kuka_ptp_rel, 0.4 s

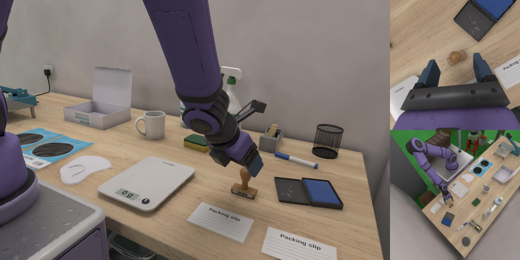R joints 98 43 51 133 -159 17 -66, 584 -475 100, 59 -24 -77, -37 -93 1, 71. Camera 61 -623 372, 83 44 -35, 48 -88 3

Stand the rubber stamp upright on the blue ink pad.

PTP_REL {A1 -1.62, A2 7.24, A3 0.43, A4 -2.81, A5 6.05, A6 4.01, A7 -9.10}
GRIP(60.0)
